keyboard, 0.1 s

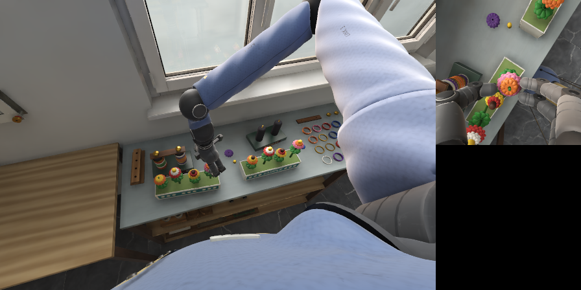R -39 716 387, 5 100 5, 64 1 -77, 39, tips 0 -31 159, 15 29 160, -15 30 160. Base. Head -15 55. Camera 1649, 0 82 57, 100 0 0

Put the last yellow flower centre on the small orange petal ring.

> d6 r6 w5
